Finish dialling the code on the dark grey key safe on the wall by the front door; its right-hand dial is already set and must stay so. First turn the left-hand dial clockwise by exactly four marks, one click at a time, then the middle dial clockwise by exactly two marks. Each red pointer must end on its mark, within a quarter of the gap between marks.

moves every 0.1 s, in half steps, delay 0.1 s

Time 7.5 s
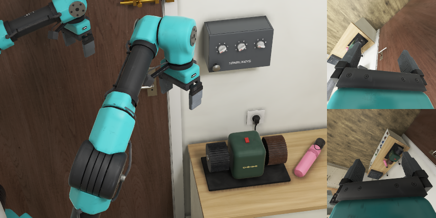C539 R504703507500600500430500571094 L422714591500600500430500572094

hold
R512504514504498496500
R528510536508494490497
R552518564514488482500
R572522586518482472500
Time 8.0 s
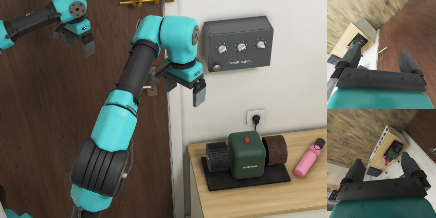C539 R510705514507600506426501568091 L422714591500600500430500572094

R588524600520476464500
R594520606522472460495
R596518606520470456500
R594516606516468454500
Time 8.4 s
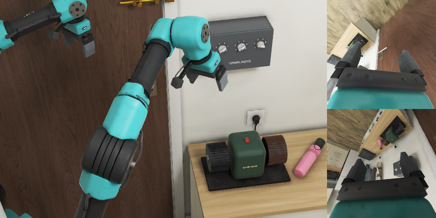C539 R530710536532592523417515553086 L422714591500600500430500572094

R592514606514466452500
R588512602512466450496
R582508600510464448500
R574508598506462448500
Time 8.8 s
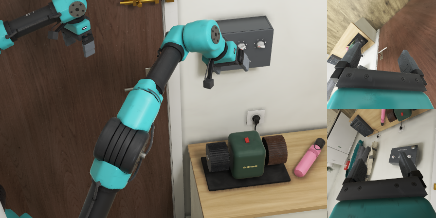C539 R550712558553574541416543532082 L422714591500600500430500572094

R566508596504462448500
R560510596504460448496
R552514594502460446500
R542516590500460446497
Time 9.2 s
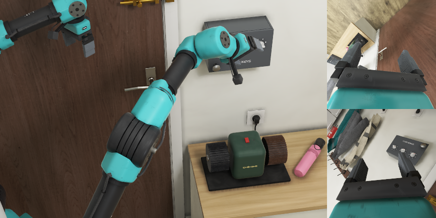C539 R563715578563551559432572510078 L422714591500600500430500572094

R530520590500458446500
R522524588498458446500
R514528584498458446500
R506536582498456446496
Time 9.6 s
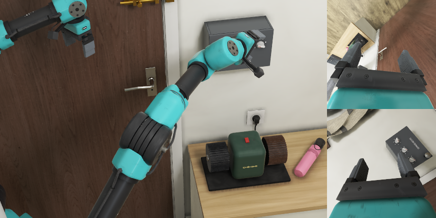C539 R568720597557528577465593491075 L422714591500600500430500572094

R496542576498454448500
R488546570500456450500
R482552564500456450500
R472558558502454450500
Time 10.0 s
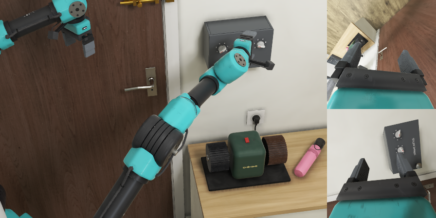C539 R565730613536512592507599485071 L422714591500600500430500572094

R466568548502454452500
R458576544504454454500
R458576534506456458500
R458570522506460464500
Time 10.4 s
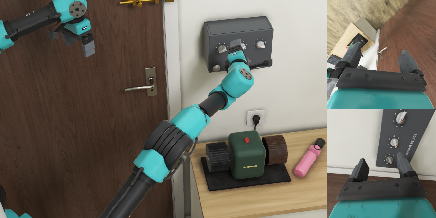C539 R557746622506503600544590495071 L422714591500600500430500572094

R466556510506466474500
R476540506504476484500
R486522502502486490500
R492512500
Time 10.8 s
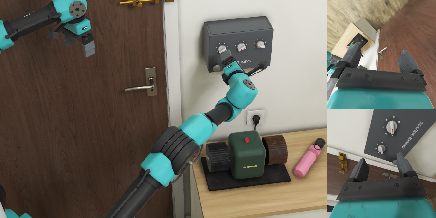C539 R552755624488500599556583507071 L422714591500600500430500572094

R498506500500498498500
hold
hold
hold
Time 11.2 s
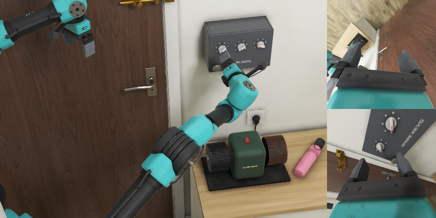C539 R551756624487500599557582507071 L422714591500600500430500572094

R494500514500500500487
R490498528500500500474
R486500544
R486500554500500500471
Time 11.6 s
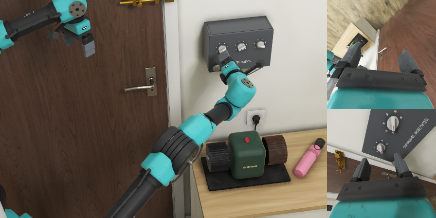C539 R550755629487500599557582507052 L422714591500600500430500572094

R484500558
R486498554502502500486
R492500544
R496500536
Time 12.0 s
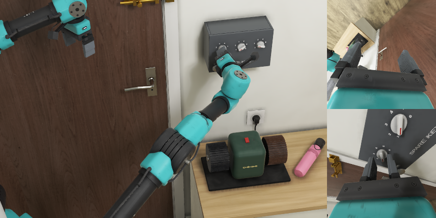C539 R547756641488500599557582507029 L422714591500600500430500572094

R498500522
R498500512
hold
R500500502
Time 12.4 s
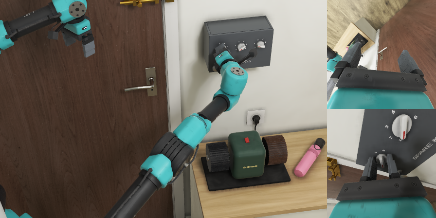C539 R547756644488500599557582507029 L422714591500600500430500572094

hold
R500500500500500500472
R500500500
hold
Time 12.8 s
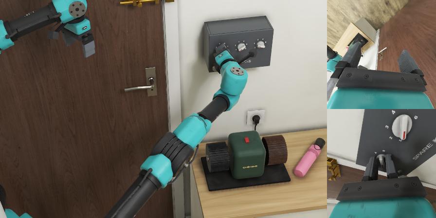C539 R547755644488500599557582507014 L422714591500600500430500572094

hold
hold
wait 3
R498498500496498530500
R498498500492498564500
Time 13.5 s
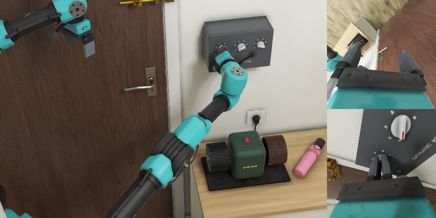C539 R547756644488500599555584506008 L422714591500600500430500572094

R500498500490498584500
R500498500488498592500
R500498500490498582500
R498498500492498562500
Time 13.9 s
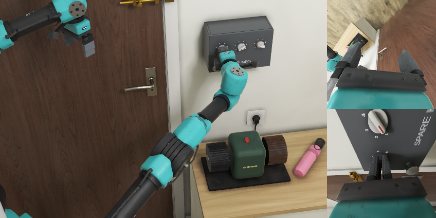C539 R547756644488500599495600499008 L422714591500600500430500572094

R498498500496498534500
hold
hold
R500498500500498506500
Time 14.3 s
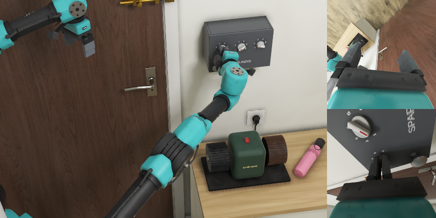C539 R547756644488500599474597497008 L422714591500600500430500572094

R500498500496498532500
R500498500494498560500
R498498500490500582500
R498498500488500592500
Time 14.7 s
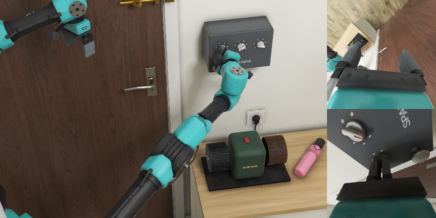C539 R547756644488500599446584493008 L422714591500600500430500572094

R498498502490500582500
R498498502492500560500
R498500500496498534500
hold
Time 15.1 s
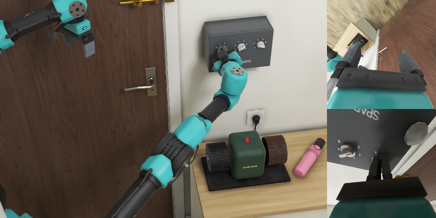C539 R547756644488500599411544489008 L422714591500600500430500572094

hold
R498500500500500504500
R498500500496500530500
R498500500492498560500
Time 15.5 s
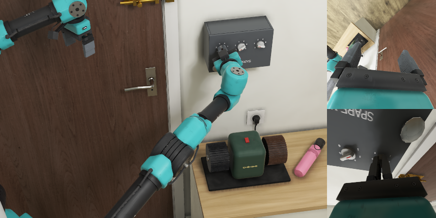C539 R547756644488500599408538489008 L422714591500600500430500572094

R498500502490498582500
R498500500488498592500
R498500500490498582500
R498500500492498562500
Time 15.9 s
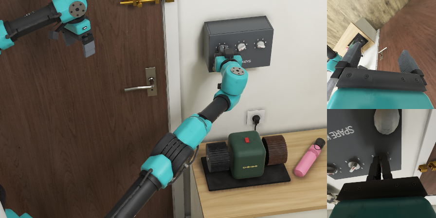C539 R547756644488500599403478488008 L422714591500600500430500572094

R498500500496500532500
hold
hold
R498500502500500506500
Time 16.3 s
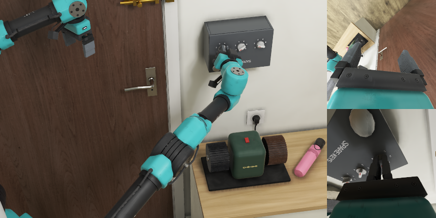C539 R547756644488500599410458489008 L422714591500600500430500572094

R498500500496498530500
R498500500492498558500
R498500500490498582500
R498500500488498592500
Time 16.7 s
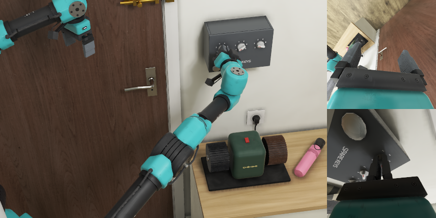C539 R547756644488500599427432491008 L422714591500600500430500572094

R498498500490498580500
R498498500492498560500
R498498500496498532500
hold
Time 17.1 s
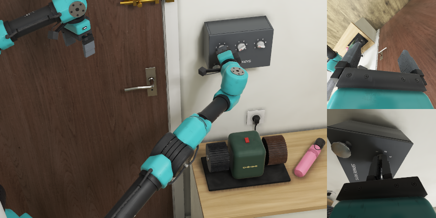C539 R547756644489500599473404497008 L422714591500600500430500572094

R498498500500498502500
hold
hold
R496498500500498498516
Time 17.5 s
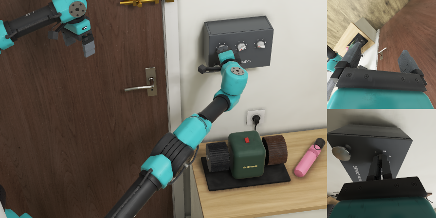C539 R547756644489500599475403497008 L422714591500600500430500572094

hold
hold
hold
R502502498
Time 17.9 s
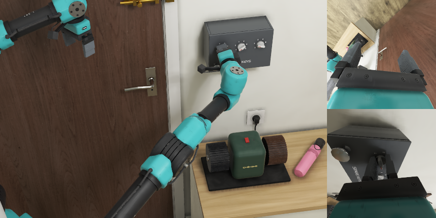C539 R546755644488500599475403497024 L422714591500600500430500572094

R502502490502500496500
R504500482502500488500
R504498476504500464500
R506504478508502438492
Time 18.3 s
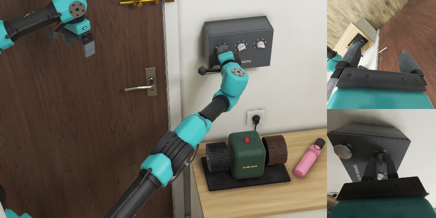C539 R547755642488500599467406496024 L422714591500600500430500572094

R508502482512504422500
R510506488512506416500
R512508490510508414494
R512506494510508414500
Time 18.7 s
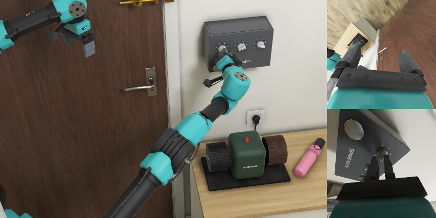C539 R549756638490498600420440491012 L422714591500600500430500572094

R514510498510510414500
R518512500510512414500
R518510500508514416500
R518512502506514416500
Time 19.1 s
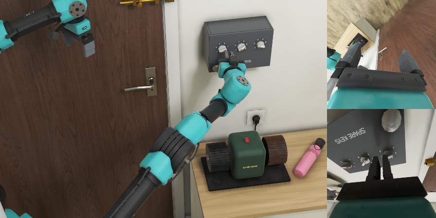C539 R552758637496496600400501496010 L422714591500600500430500572094

R518510502506516414500
R520512504504516414500
R518512504502518416500
R520514506500518414500
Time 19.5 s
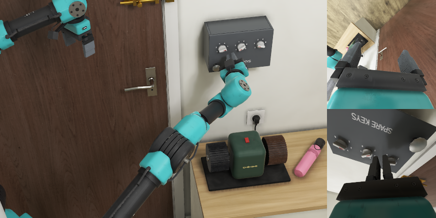C539 R556761638504492600420560508010 L422714591500600500430500572094

R516510506500518412500
R516510508498518410500
R514508510494520408500
R514508514492520410500
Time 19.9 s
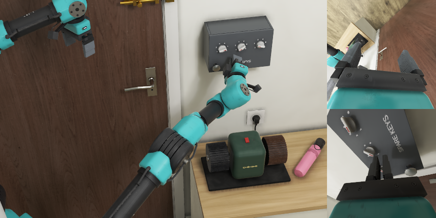C539 R560763639511489599476596514010 L422714591500600500430500572094

R510506518492518416500
R506508520492514432500
R502502518494508450500
R500500512498504470500
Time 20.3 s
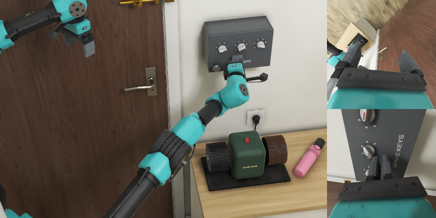C539 R562765643516487598533594507010 L422714591500600500430500572094

R500500508500502488500
R500498504
R500500502500500500500
hold
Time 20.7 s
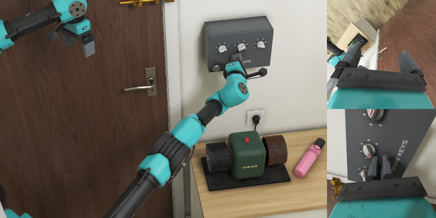C539 R562764645516487598542591506010 L422714591500600500430500572094

hold
R500500504
R498498508
R498498510
R498494508
